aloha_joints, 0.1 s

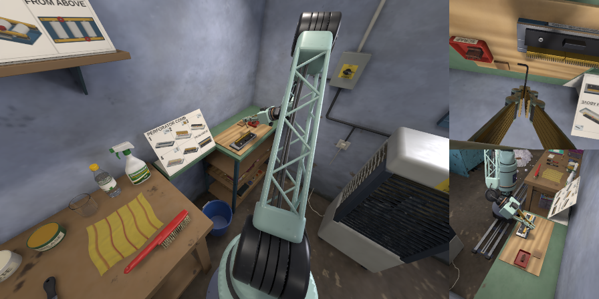R joints 69 51 99 -87 -53 33, 612 -755 1002, 86 -1 -50, 0 100 -2, 4. Torso joints 162. Base. Camera 36 147 1600, 50 -57 -65, -75 -66 0
[1.201, 0.895, 1.736, -1.523, -0.930, 0.574, 0.02, 0.162, 0.000, 0.000, 0.000]

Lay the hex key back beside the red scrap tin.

[1.172, 0.929, 1.586, -1.748, -0.886, 0.422, 0.00, 0.162, 0.000, 0.000, 0.000]
